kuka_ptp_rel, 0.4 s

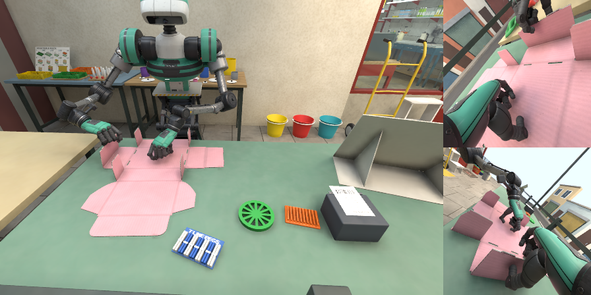R joints 27 37 -13 87 93 -76 -69, 504 -195 843, 9 34 -94, 23 91 35, 29, tips 18 16 107, 16 75 107, 6 44 74, -10 40 66, -21 39 60. L joints 31 18 -40 95 28 -60 1, 520 0 781, 8 -6 -100, -76 64 -10, 26, tips 17 -19 106, 16 -75 107, 6 -43 74, -10 -40 66, -22 -39 60. Torso joints 249. Base. Camera 1253 250 1297, -85 2 -53, 2 100 1

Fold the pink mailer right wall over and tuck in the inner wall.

R: PTP_REL {A1 0.34, A2 1.03, A3 -0.39, A4 0.51, A5 -0.91, A6 -0.64, A7 0.91}
R: GRIP(23.3)
R: SET_thumb({thumb_x -2.9, thumb_y 1.5, thumb_z -0.6})
R: SET_index({index_x 1.1, index_y -7.8, index_z 0.5})
L: GRIP(29.2)
L: SET_thumb({thumb_x -0.9, thumb_y 1.3, thumb_z 0.8})
